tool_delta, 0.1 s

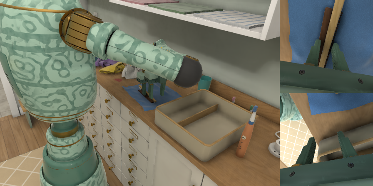R 91 491 860, 1 100 0, 89 -1 46, 48. L 56 575 1028, 0 100 0, 88 0 47, 25. Base. Camera 600, 2 49 87, 100 -3 0

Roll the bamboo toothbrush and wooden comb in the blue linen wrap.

R510497508500500499500 L502500485500500500502 B500500500
